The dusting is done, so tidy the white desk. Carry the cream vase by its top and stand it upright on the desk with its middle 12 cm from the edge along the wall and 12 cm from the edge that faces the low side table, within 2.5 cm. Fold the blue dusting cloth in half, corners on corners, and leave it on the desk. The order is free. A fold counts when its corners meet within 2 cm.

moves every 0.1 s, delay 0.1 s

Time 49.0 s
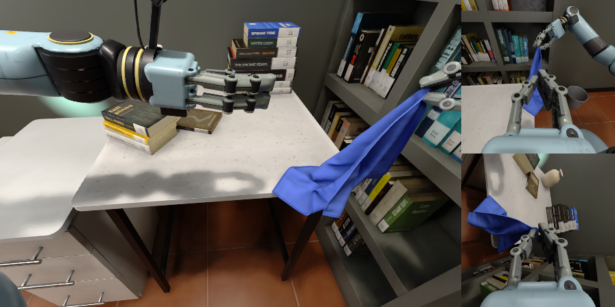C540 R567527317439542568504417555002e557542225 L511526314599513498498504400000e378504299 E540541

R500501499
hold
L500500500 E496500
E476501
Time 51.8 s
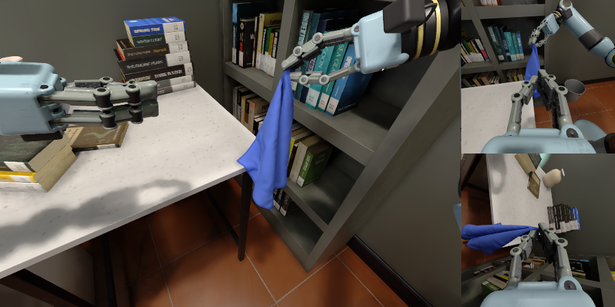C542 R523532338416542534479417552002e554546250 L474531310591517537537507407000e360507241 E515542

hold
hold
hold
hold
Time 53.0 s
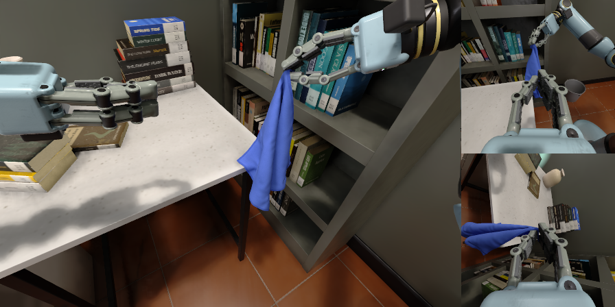C542 R523532338416542534479417552002e554546250 L474531310591517537537507407000e360507241 E515542

hold
hold
hold
hold
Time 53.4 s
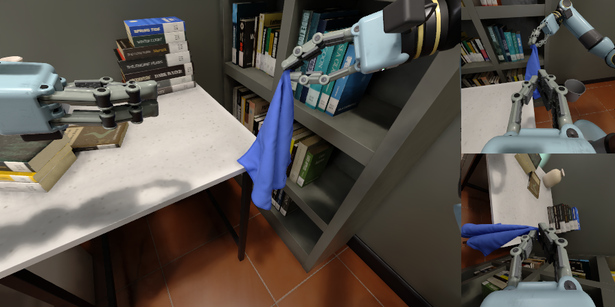C542 R523532337416542534479417552002e554546250 L474531310591517537537507407000e360507241 E515542

hold
hold
hold
hold
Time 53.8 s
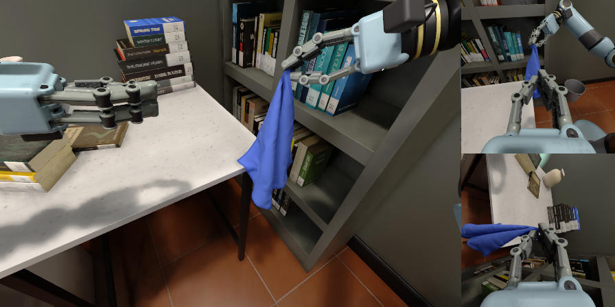C542 R523532338416542534479417552002e554546250 L474531310591517537537507407000e360507241 E515542

hold
hold
hold
hold
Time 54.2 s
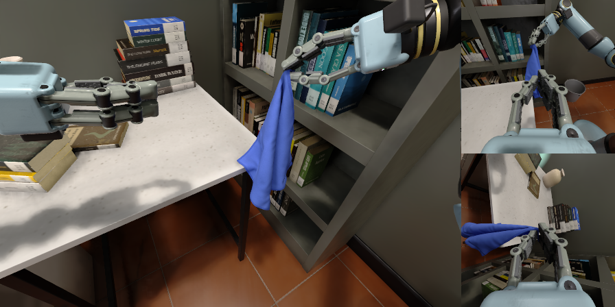C542 R523532338416542534479417552002e554546250 L474531310591517537537507407000e360507241 E515542

hold
hold
hold
hold
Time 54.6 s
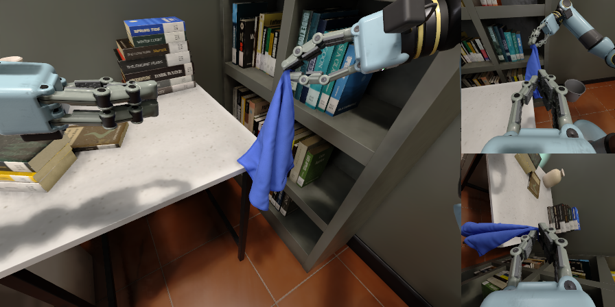C542 R523532338416542534479417552002e554546250 L474531310591517537537507407000e360507241 E515542

hold
hold
hold
hold
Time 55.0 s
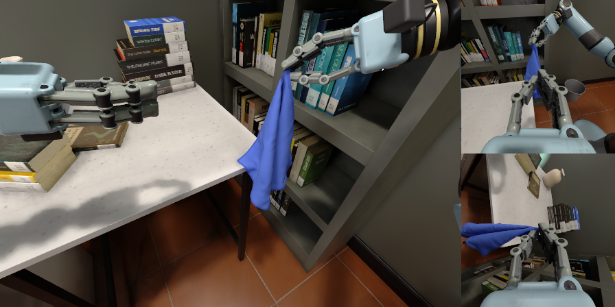C542 R523532338416542534479417552002e554546250 L474531310591517537537507407000e360507241 E515542

hold
hold
hold
L500499500500500500511
R500496500 L501500502500501499500
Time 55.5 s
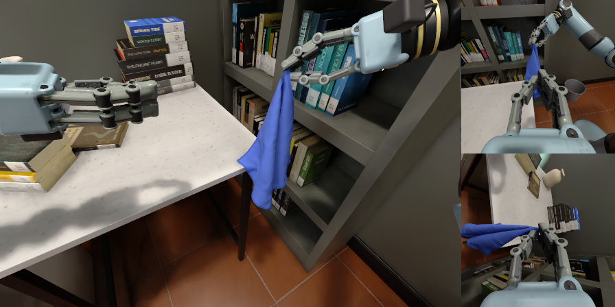C542 R523532337416542534479417552002e554546250 L474531310591517537537507407000e360507241 E515542

R500492501501499501500 L501501505500502498522
R499486502501498502500 L502503509500502496500
R499481503502497502500 L503505514501503495516
R499475503502496503500 L504506519501505493500
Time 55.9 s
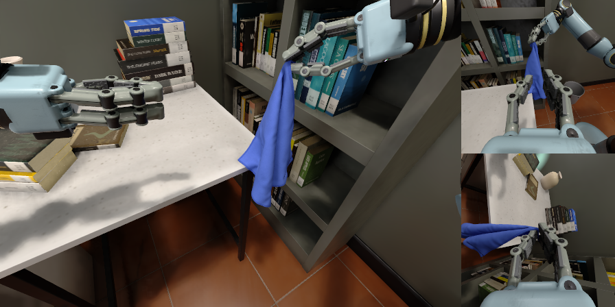C542 R523528338415540533480416550002e554545252 L475532313593513535534505406024e364515238 E515542

R498471504502495504500 L505506522500506492516
R498467505503495504500 L505507525500506491500
R498464506503495504500 L505508526500506490510
R498463506503495505500 L506508527501507490500
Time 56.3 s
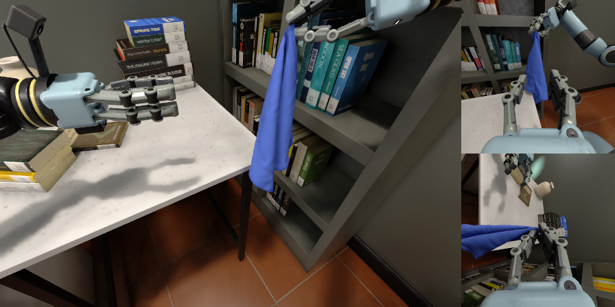C542 R522515340411535528481413546002e557540258 L476535323596500527527503404046e381536238 E515542

R498462505503494505500 L506508528501507490500
R498463505503494505500 L506508528500507490500
R498463505503495504500 L506508527500506490500
R498465505503495504500 L505507525501506490500
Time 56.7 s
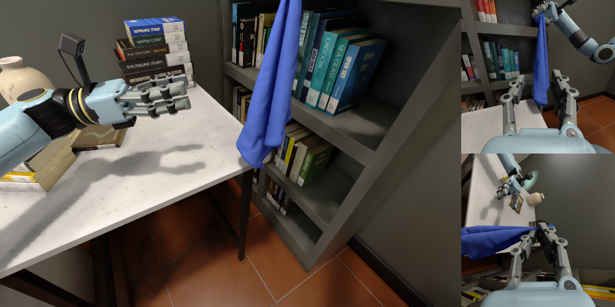C542 R521499342406527521483410541002e560532267 L479539336598485516516500401050e399548248 E515542

R499468504503495504500 L504506523501505492500
R499473504502496504500 L504505520500504493500
R499478503502497503500 L504504516500504494500
R499484502502498502500 L503503511500503496500
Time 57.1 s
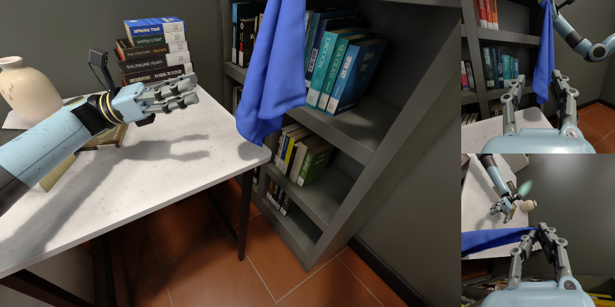C542 R520486344404522516485408537002e562524274 L480542345596472508508500400050e413550261 E515542

R499490501501499502500 L502501507500501498500
R499495500 L501500503
R500498499 L500500501
hold
